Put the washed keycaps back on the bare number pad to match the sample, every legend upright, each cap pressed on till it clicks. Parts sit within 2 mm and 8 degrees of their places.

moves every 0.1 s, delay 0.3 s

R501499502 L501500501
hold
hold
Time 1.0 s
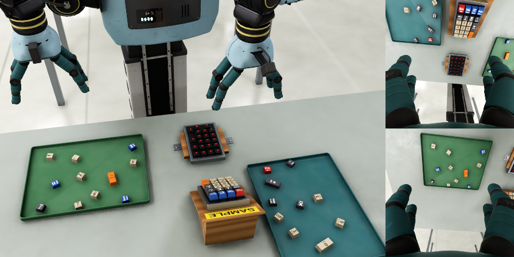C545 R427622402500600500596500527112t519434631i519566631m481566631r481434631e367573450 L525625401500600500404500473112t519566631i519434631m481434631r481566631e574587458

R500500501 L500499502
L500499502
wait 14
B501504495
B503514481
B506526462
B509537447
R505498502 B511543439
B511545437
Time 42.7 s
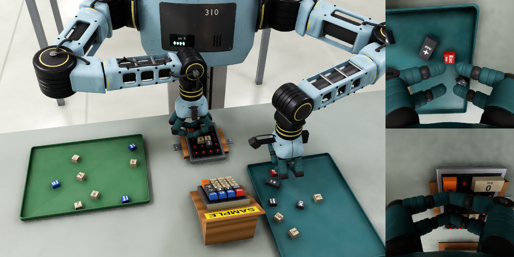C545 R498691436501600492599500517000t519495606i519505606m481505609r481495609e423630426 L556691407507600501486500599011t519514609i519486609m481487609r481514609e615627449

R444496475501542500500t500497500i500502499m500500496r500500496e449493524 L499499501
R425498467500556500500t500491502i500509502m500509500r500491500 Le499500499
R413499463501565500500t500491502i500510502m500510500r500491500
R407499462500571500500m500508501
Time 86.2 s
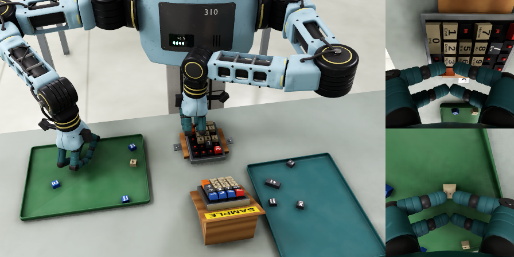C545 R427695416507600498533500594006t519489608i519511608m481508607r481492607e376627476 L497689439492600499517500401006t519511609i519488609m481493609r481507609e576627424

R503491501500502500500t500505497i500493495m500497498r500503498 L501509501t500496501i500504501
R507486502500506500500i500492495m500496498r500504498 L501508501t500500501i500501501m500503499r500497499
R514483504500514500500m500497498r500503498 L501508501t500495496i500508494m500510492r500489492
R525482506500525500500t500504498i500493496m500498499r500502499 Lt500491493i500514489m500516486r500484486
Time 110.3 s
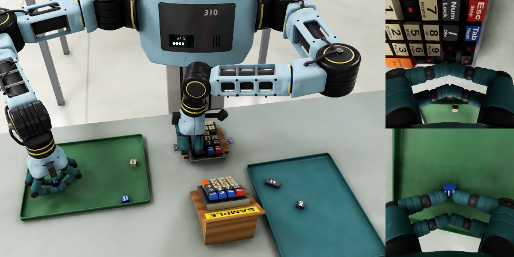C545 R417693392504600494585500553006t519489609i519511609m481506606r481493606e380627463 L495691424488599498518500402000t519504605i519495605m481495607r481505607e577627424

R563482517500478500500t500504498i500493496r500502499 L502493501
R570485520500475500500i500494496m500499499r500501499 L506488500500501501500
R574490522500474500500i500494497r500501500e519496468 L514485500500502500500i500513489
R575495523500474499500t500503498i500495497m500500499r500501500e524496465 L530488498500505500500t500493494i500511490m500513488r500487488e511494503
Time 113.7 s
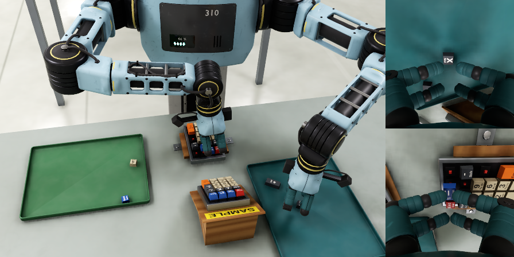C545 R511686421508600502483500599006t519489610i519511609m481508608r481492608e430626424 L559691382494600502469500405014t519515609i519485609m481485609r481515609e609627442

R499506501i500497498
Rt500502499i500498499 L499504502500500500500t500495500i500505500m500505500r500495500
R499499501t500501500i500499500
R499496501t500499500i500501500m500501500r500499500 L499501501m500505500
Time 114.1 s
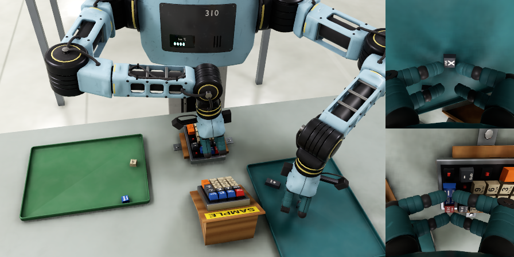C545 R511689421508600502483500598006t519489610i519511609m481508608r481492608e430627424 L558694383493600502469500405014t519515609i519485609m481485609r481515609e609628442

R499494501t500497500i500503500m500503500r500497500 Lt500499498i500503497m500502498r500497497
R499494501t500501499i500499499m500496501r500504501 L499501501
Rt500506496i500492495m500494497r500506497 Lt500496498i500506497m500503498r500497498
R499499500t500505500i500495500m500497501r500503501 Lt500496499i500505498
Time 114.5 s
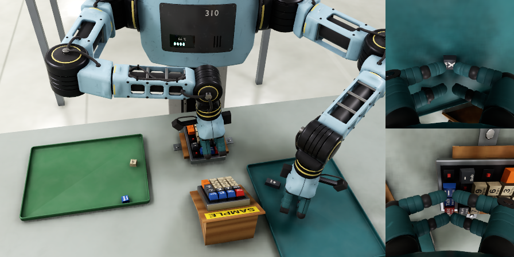C545 R511689421508600502483500598006t519489610i519511610m481508608r481492608e430627424 L558695383493600502469500405008t519512610i519488610m481489609r481511609e609628441

R499501500t500504501i500496501m500498501r500502501 L499498501
R499504501t500504502i500497502 L499498501
R499507501t500504497i500494496m500493495r500507495 L500495501
R499509501t500508492i500487489m500486488r500514488 L499492502r500499500
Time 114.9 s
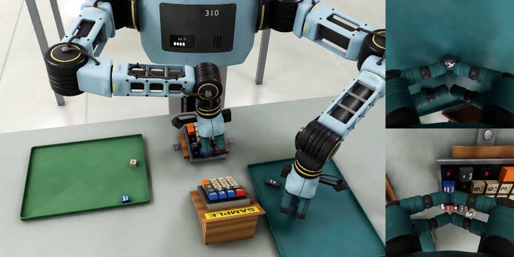C545 R511688421508600502483500598000t519492608i519507607m481506608r481494608e430627424 L558695383493600502469500405006t519511608i519489608m481492607r481508607e609628441

R499509501t500511489i500482483m500481483r500519483 L496487505500499500500t500497498i500506497m500501499r500498499
R499507501i500484485m500482484r500518484 L492484511500498500500t500496498i500507496m500502499
Rt500510492 L484482519500495500500m500503499r500497499
R499503501i500485487 L476481529500493500500t500495497i500508495
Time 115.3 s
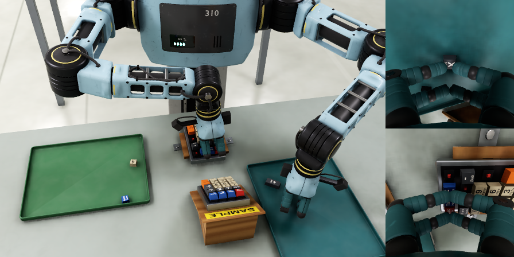C545 R511690421508600502483500599000t519495608i519505608m481505609r481495609e430628424 L558694383493600502469500405006t519511609i519489609m481492607r481507607e609628442

R499497501 L468482537500491500500t500496497i500507496m500502499r500498499
R498490500 L462483543501489500500t500496498i500506497m500501500r500499500
R493486496500504499500 L457487546501488501500t500497498i500505497m500499500r500501500
R486486489500511499500i500485487m500483484r500517484 L454492546501488501500
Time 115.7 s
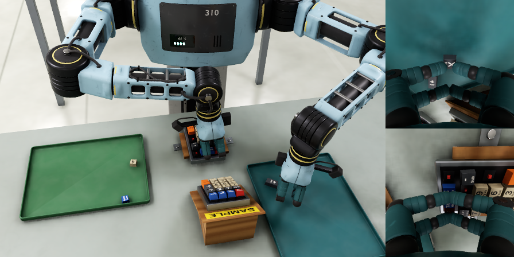C545 R511691421508600501483500599000t519495607i519505607m481505609r481495609e431628424 L554689388493600502473500404005t519511609i519489609m481493607r481506607e610626443

R472491477500524500500t500505495i500490491m500489489r500511489e476493506 L451497544501488501500t500498499i500504497m500499500r500501500e485497486
R458496464500536500500t500496500i500501499m500500497r500500497e466494509 L449499541501488501500e479497481
R443499452500548501500t500490502i500509502m500509500r500491500 L447499538501488501500e472497477
R432500444500556501500i500510502m500509501r500490501 L445500536501488501500e467498475
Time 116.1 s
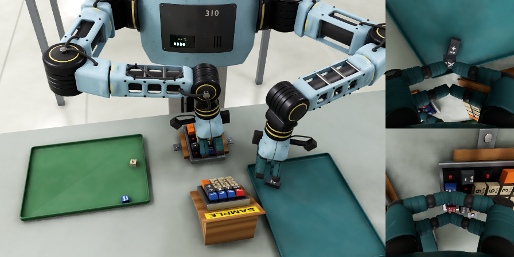C545 R510688420509600501487500599000t519495607i519505607m481505609r481495609e429627425 L541685402492600500486499401005t519511609i519489610m481492607r481507607e610625442

R424499440500561501500r500492501 L443499533501488501500
R422500441500562501500 L443500530501488501500
R425504445500559501500m500502500e470499516 L446501526500488501500
R433509452500552501500 L451503523500490501500
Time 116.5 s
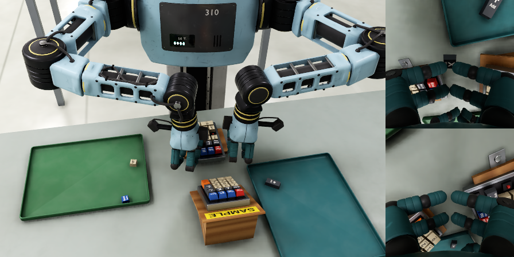C545 R494687406508600498533500594008t519487608i519511608m481511609r481489609e416625429 L524684414492600500499500400005t519511609i519489610m481492607r481508607e602623436

R448511464499540501500 L462504517500492501500
R464509475499528501500 L474504512500495501500
R480505487499516501500 L486503507500497501500
hold
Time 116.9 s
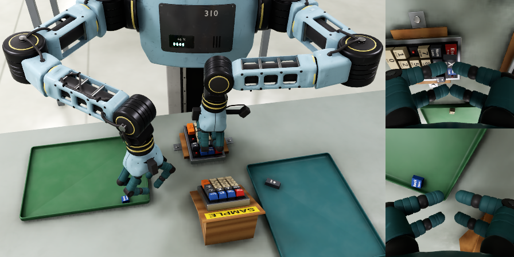C545 R470688387505600494584499554013t519485609i519515609m481515609r481485609e405626434 L506685423492600499512500401005t519511609i519489610m481492607r481508607e587623427

L499500502
hold
hold
hold
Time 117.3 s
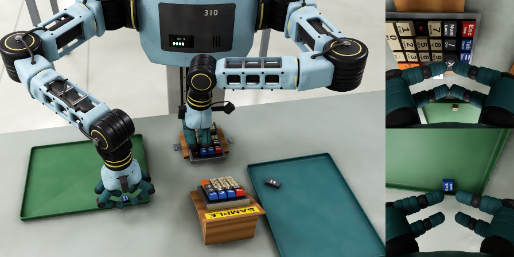C545 R460690380503600493595499531014t519485609i519515609m481515609r481485609e403627436 L500686425491600499517500401005t519511609i519489610m481492607r481508607e580623425

hold
R502499501 L502500501
hold
hold
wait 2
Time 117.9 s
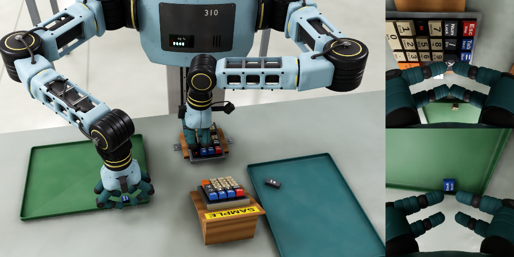C545 R460690380502600493595500531014t519485609i519515609m481515609r481485609e403626436 L500686425491600499517500401005t519511609i519489610m481492607r481508607e580624425

R500506501 L500505500
R499512501501501501500 L500510499
R499515501 L500512500
R499513501 L500510500
R500508501 L500506501
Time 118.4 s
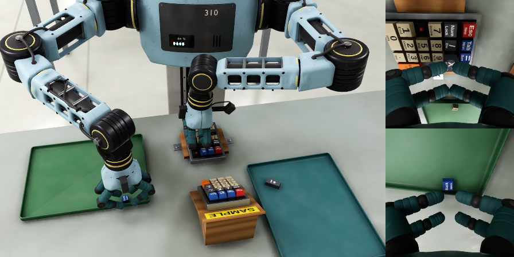C545 R461691380502600493595500531014t519485609i519515609m481515609r481485609e403627436 L500686425491600498517500401005t519511609i519489610m481492607r481508607e581624425

R500504501t500505500i500495500m500495500r500505500 Lt500498499i500503498
L500499501t500499500i500501500
Rt500501500i500499500m500499500r500501500 L500496501t500501500i500499500m500499500r500501500
Rt500501498i500496497m500497497r500503497 L501494501t500503500i500497500m500497500r500503500
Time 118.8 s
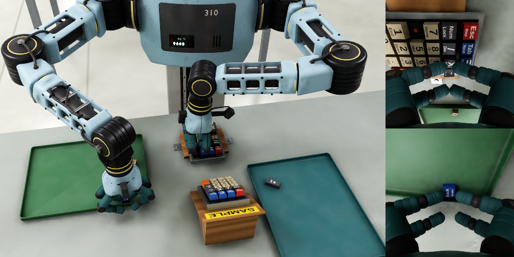C545 R460695380502600494595500530014t519485609i519515609m481515609r481485609e404628435 L500690425491600499517500401005t519511609i519489610m481492607r481508607e580625425

L501494501t500499500i500501500m500503502r500497502
Rt500503498i500495497m500496498r500504498 Lt500499500i500501500m500503502r500497502
Ri500497499 L501499501t500500499i500501499m500504501r500496501
R500499501t500503499i500496498 L501501501t500497498i500504497m500502498r500498498
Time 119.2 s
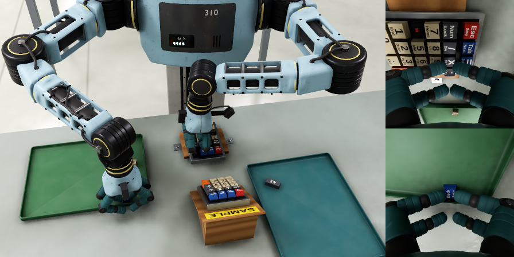C545 R460695380502600494595500530008t519488609i519513609m481511609r481488609e404629435 L500689425491600499517500401007t519512609i519488610m481491607r481508607e580625425

R500498501i500495498m500498499r500502499 L501504501t500493495i500511492m500509492r500491492
R500495501t500504498i500495497m500498499r500502499 L501507501t500496501i500505501m500503500r500498500
R501491501i500494497m500497499r500503499 L500509501t500497502i500503502
R504487503499497500500t500505497i500493495m500497498r500503498 L500509501t500501501i500500501m500501499r500499499
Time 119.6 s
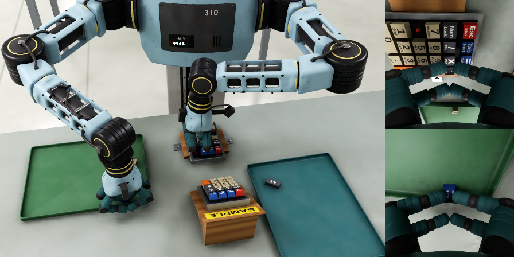C545 R460695380501600494595500530006t519489608i519511608m481508607r481492606e404629435 L500689425491600498517500401005t519511609i519489609m481493609r481506609e581625425

R509484507499494500500i500492495m500497498r500503498 L500508501t500495496i500508494m500510492r500490492
R517483513500487500500t500506497i500491494m500496498r500504498 Lt500491493i500514489m500516486r500484486
R525482519500480500500 L500504501t500490493i500515488m500517484r500482484
R533482525500472500500t500505497m500497498r500503498e507491495 L501497502e501501500
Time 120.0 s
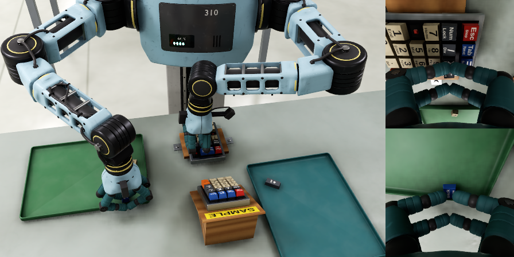C545 R460693380502600494595501531006t519489608i519511609m481506606r481493606e404628436 L500690425491600498517500401000t519507608i519494608m481494610r481506610e580626425

R539483530500467499500i500492495m500498499r500502499 L502490502e504497500
R542488533500465499500t500504498i500493495m500499499r500501499 L509486503500502501500
R542493535500464499500t500503498i500494496 L519485504500504501500m500516485r500484485
R542497536500464500500m500500499r500499500 L538491505500510501500t500495496i500508493m500511490r500489490
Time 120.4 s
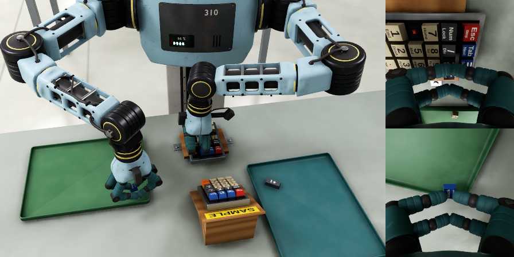C545 R467688385503600493588501548006t519490609i519511609m481506606r481494606e404626435 L500691425492600498517500401000t519506606i519496606m481495608r481504608e580626425

R542499536500463500500m500501500 L556495504500514501500t500503500i500498499m500500497r500501497
R542499536500464500500t500502499i500495497 L571498497500520501500t500509502i500490502m500491500r500509500
R542499537500463499500t500503499 L577499488500523501500i500490503m500491501r500510501
R540499538501464499500t500503498i500494496m500499499r500501499 L573500472500525501500t500506502
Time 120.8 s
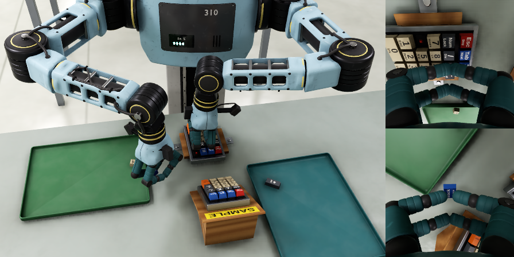C545 R480685396506600495562501579006t519490609i519511609m481507606r481493607e409624432 L505687426491600499513500401000t519506607i519496607m481495608r481505608e586624427

R538500537501464499500 L564502457500526500500i500496501m500496501
R535502534501467499500m500499500r500501500e527501489 L551506444500524500500
R530504530500470499500e525501491 L539510439500522500500
R523504523500477499500 L527510448500517500500
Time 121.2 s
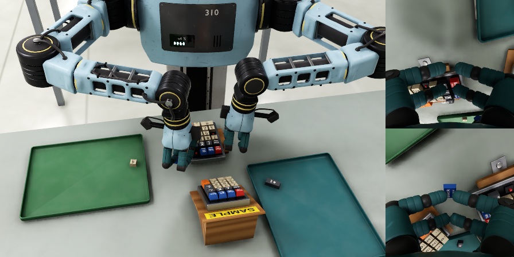C545 R494685408507600497525501597006t519489609i519511609m481507607r481493607e416625429 L528687423488599501489500401011t519514609i519487609m481487609r481514609e608625441

R515503517500484499500 L517508462500512500500
R508501510500491499500 L509504478
Ri500495497
hold
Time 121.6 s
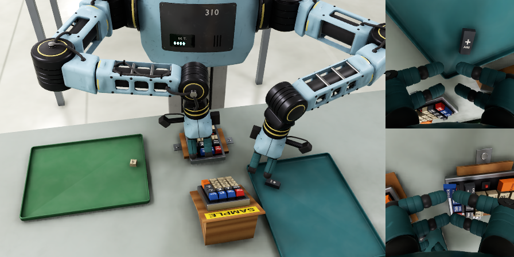C545 R505686418508600500490500600006t519489609i519511609m481507607r481493607e424625426 L542689405488599505465501406014t519515609i519485609m481485609r481515609e612626445

hold
Rt500503499
R499500501
hold
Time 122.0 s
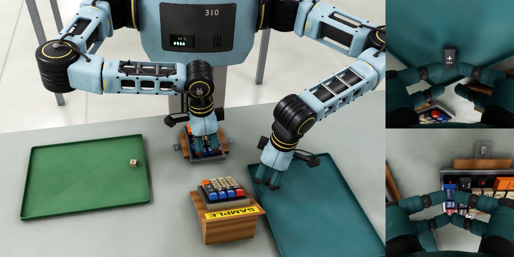C545 R507686420509600501483500598006t519489609i519511609m481507607r481493607e426625425 L545690399488599506459500409014t519515609i519485609m481485609r481515609e611627444

Rr500500501
R498500501t500502498i500496497m500501500 L498499501
Ri500496498m500501501r500499501
Ri500497498
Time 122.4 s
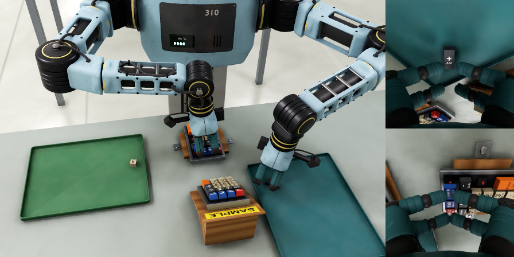C545 R507686420509600501483500598005t519489610i519511609m481507607r481493607e426626425 L545690399488599505460500409014t519515609i519485609m481485609r481515609e611627444

Rt500502499
R499500501i500496498
Ri500496497r500500499
hold
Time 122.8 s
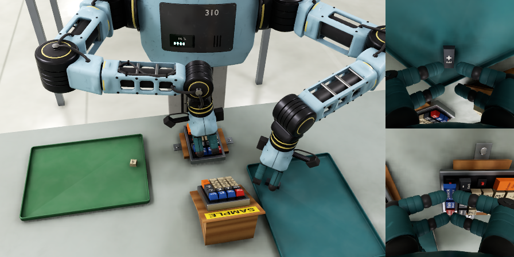C545 R506686420509600501483500598006t519489609i519511609m481508608r481492608e426626425 L545690399488599505460500409014t519515609i519485609m481485609r481515609e611627443

R499502502
R498507502
R498510502
R498510501
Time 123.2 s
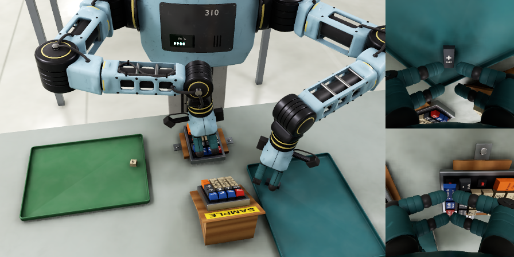C545 R506686420509600501483500598005t519489610i519511609m481508608r481492607e425626425 L545690399488599505460500409014t519515609i519485609m481485609r481515609e611627443

R499507501 L498502501500500501500
R499505501500500500500 L496508503501500503500
R500501501t500501499i500498499 L495512504502500504500
R500498501t500501500i500501500 L496513504e499503499
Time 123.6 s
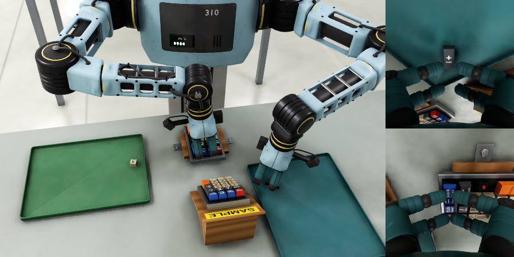C545 R506689421509600501483500598005t519489610i519511609m481508608r481492607e425627426 L545690399488599505460500409014t519515609i519485609m481485609r481515609e611627443

R500495501t500498500i500502500m500502500r500498500 L497509503
R500494501t500497500i500502500 L498505502
R500495501t500501499i500500501m500496501r500503502 L499502501t500495500i500505500m500505500r500495500
Rt500501499i500500501m500496501r500503502 L499501501
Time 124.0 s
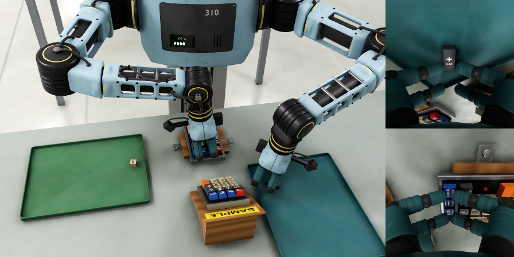C545 R506690420509600501483500598006t519489610i519511609m481508608r481492607e425628426 L543693400485599507460500409014t519515609i519485609m481485609r481515609e611628443

R499500501i500499500m500496501r500503502 Lt500499500i500501500m500501500r500499500
R499502501t500502499i500496498m500498499r500502499 Lt500499498i500504497m500503497r500497497
R499505501t500507495i500489492m500491492r500509492
R499508501t500505501i500495500m500498500r500503500 Lt500496499i500505498m500504498r500496498
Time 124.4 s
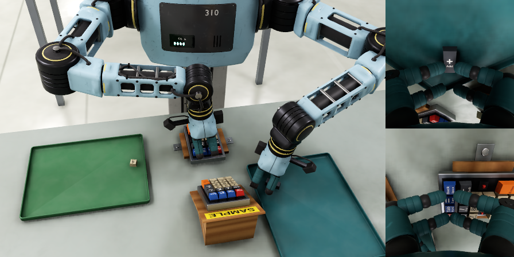C545 R506688420509600501483500598007t519489609i519512610m481507609r481493609e426627425 L543695400485599507460500409008t519512609i519487609m481488609r481512609e610628443

R499509501t500503502i500497502 Lt500497499i500503499
R500508501t500503502i500498503 L500498501
R500507501t500503498i500494496m500491494r500508494 L500497501i500503499
Rt500507494i500488490m500485487r500514487 L500494500t500497498i500505498m500502499r500498499
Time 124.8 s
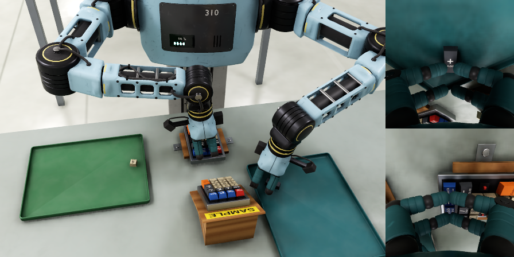C545 R506690420509600501483500598000t519493607i519506606m481506608r481494608e426628425 L543695400485599507460500409006t519512608i519489608m481491607r481509607e610628443

R499502501t500510492i500484486m500481482r500518482 L498490503500502500500t500496498
R499493501i500485488 L494486508500504500500i500506496m500503499r500497499
R496488501m500483484r500517484 L487483519500509500500i500507495m500503498
R492486501500501499500 L479481532500516500500t500495497i500508494m500504498r500497498
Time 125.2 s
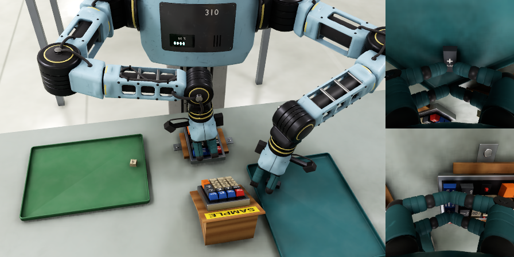C545 R506691420508600501483501598000t519495607i519505607m481505609r481495609e426628425 L543694400485599507460500409006t519511608i519489609m481493607r481508606e610628443

R482489499500503499500t500507494i500487489m500485486r500515486 L469480544500523500500r500497498
R470493497500505499500t500501498i500496496m500494493r500506493e472494509 L460481553500529500500t500495498i500508495m500502499
R457497494501507499500t500493501i500506501m500506499r500494499 L453485555500533500500t500496498i500507495r500498499
R447499493501508499500t500491502i500510502m500510500r500490500 L449491554501535500500i500506496m500501500r500499500
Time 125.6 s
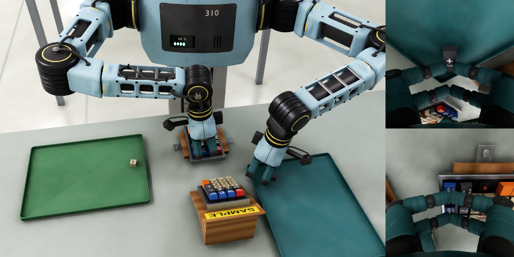C545 R506688420509600501483500599000t519495607i519505607m481504609r481495609e425627426 L540689405485599508452500412006t519511609i519489609m481494606r481507606e611626443

R441500492501509499500m500509501 L445496549501535500500t500497498m500501500e458498468
R438502492500510499500t500496501 L441498543501535500500i500505497m500499500r500501500e445496465
R440505492500510499500 L440500537501534501500t500498499i500504497m500499500r500501500
R445509493500509499500 L443502531501531501500
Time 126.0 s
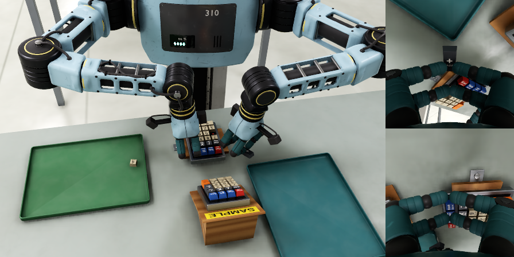C545 R494687418510599501489500599004t519489608i519509608m481509608r481490608e413626430 L526684421489599512425500433005t519511609i519489609m481494607r481507607e605625438

R455509494500507500500 L451504524501526501500i500504498
R467507496500506500500 L464504517500519501500
R480504498 L477504510500512501500
hold
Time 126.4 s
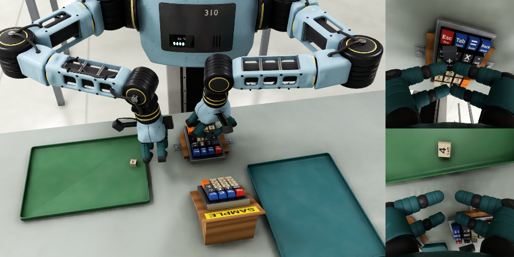C545 R475688415512599500500500600013t519485609i519515609m481515609r481485609e396627441 L508684433495599516406501466006t519511609i519489609m481493607r481508607e587624427

R497501500
hold
hold
hold
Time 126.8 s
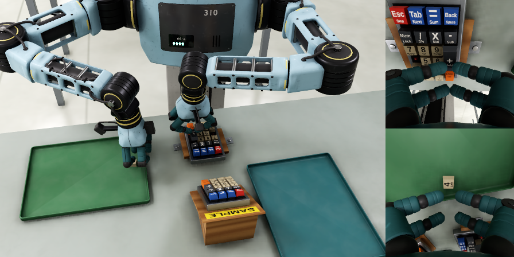C545 R466690414513599499505500600013t519485609i519515609m481515609r481485609e391627447 L498686438498599517402501483006t519511609i519489610m481493607r481508607e575625424

hold
hold
R502499501
R503499501 L502500501
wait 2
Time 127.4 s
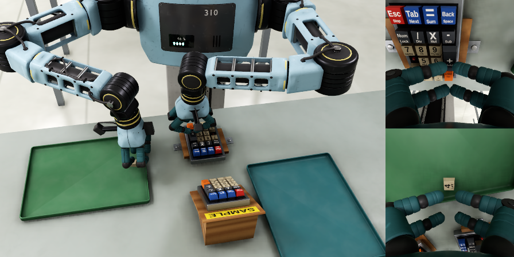C545 R466690414512599499505500600013t519485609i519515609m481515609r481485609e390628447 L498686438497599517401500483006t519511609i519489610m481493607r481508607e575625424

hold
hold
L501504502
L501509504500501500500
L502511504
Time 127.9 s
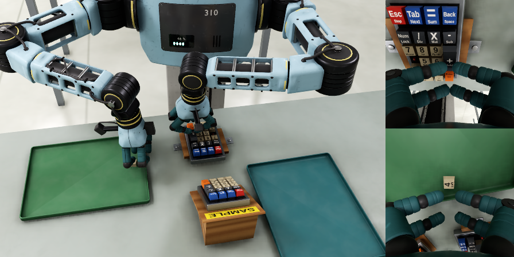C545 R466690414512599499505500600013t519485609i519515609m481515609r481485609e391628447 L498686438497598517401500483006t519511609i519489610m481493607r481508607e576625424

L501510503
L501506502
R501500500 Lt500499499i500503498
R500505500500501501500 L501499501t500499500i500501499
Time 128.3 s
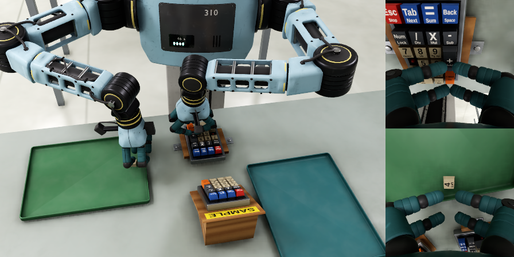C545 R466690414512599499505500600013t519485609i519515609m481515609r481485609e391628447 L498688438497598517401500484006t519511609i519489610m481493607r481508607e575626424

R500511500500502501500 L501496500t500501500i500499500m500499500r500501500
R500513500 L501494499t500503500i500497500m500497500r500503500
R501512500500501500500 L501494499t500499500i500501500m500503502r500497502
R501508500 L501496499t500499500i500501500m500503502r500497502
